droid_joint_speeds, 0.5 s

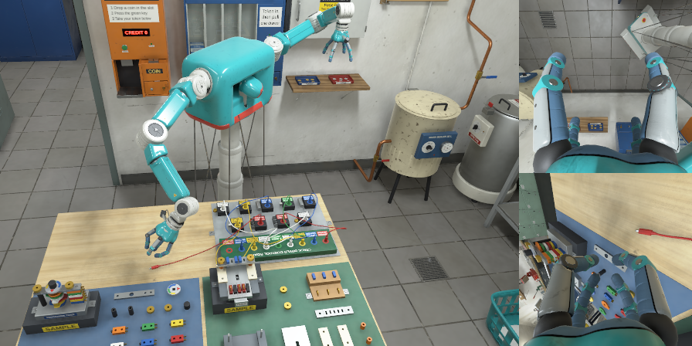R joints 24 81 -60 70 57 -74 -7, 266 -770 135, -32 -56 -76, 88 12 -46, 30, tips 0 -22 123, 22 0 123, 0 22 123, -21 0 123. L joints 66 96 -30 111 -64 115 -49, 327 425 534, 0 0 -100, 0 -100 0, 126, tips 0 73 123, 73 0 123, 0 -73 123, -73 0 123. Torso joints 660. Base. Camera 1132 -1393 1267, -45 66 -60, 81 59 4

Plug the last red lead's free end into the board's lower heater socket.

[-0.01, -0.07, -0.01, -0.10, -0.02, 0.05, -0.03, 0.76, 0.000, 0.000, 0.000, 0.000, 0.000, 0.000, 0.000, 0.000, 0.000, 0.000, 0.000, 0.000, 0.00, 0.00, 0.00, 0.00, 0.00, 0.00, 0.00, 0.00, 0.000, 0.000, 0.000, 0.000, 0.000, 0.000, 0.000, 0.000, 0.000, 0.000, 0.000, 0.000, 0.000, 0.000, 0.000, 0.000]
